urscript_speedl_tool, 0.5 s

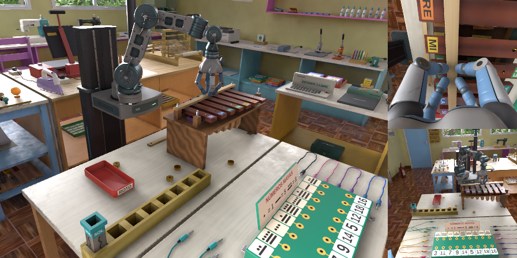R 90 394 1227, 0 100 0, 14 0 -99, 26, tips 0 -23 154, 22 0 155, 0 22 155, -22 0 155. Base. Camera 642, 2 44 90, 100 -5 0

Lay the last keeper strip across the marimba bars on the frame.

speedl(in_tool([0.000, 0.000, 0.000, 0.00, 0.00, 0.00]), a=5)
rq_move(178)
set_thumb([0.000, -0.016, 0.005])
set_index([0.020, 0.000, 0.007])
set_middle([0.000, 0.019, 0.006])
set_ring([-0.019, 0.000, 0.006])
set_base([0.000, 0.000, 0.000])
